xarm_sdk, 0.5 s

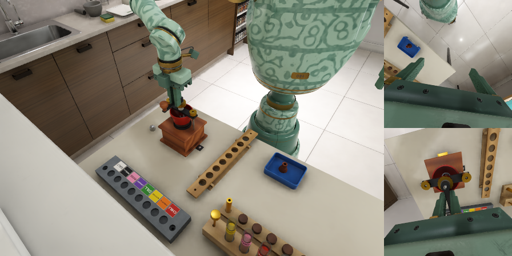R 333 -419 197, 0 1 -100, 51 86 1, 11. L 362 181 308, 0 1 -100, 0 100 1, 110. Base. Camera 917 -271 654, -71 -12 -70, -13 99 -4
right.set_servo_cartesian([333.1, -418.9, 197.2, 179.7, -0.3, 149.5])
right.set_gripper_position(85)
left.set_servo_cartesian([362.4, 180.8, 307.9, 179.7, 0.0, 180.0])
left.set_gripper_position(850)
base.move(0.0, 0.0, 0.0)

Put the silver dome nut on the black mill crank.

right.set_servo_cartesian([332.6, -419.0, 206.7, 179.3, -0.2, 149.5])
right.set_gripper_position(232)
left.set_servo_cartesian([362.5, 180.9, 307.9, 179.7, 0.0, 180.0])
base.move(-0.1, 0.0, 0.0)
